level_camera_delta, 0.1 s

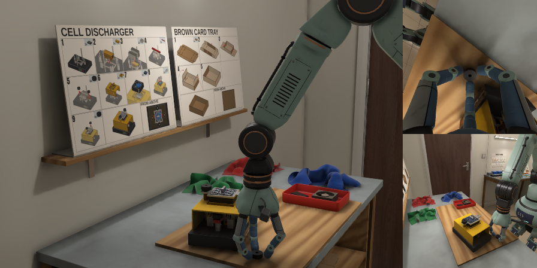R 117 466 1016, 1 100 0, -90 1 43, 31, tips 0 -23 147, 20 12 147, -20 12 147. Base. Camera 495, 0 20 98, 100 1 0

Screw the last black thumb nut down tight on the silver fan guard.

R500501500500500500491t500505500i496498500m505497500
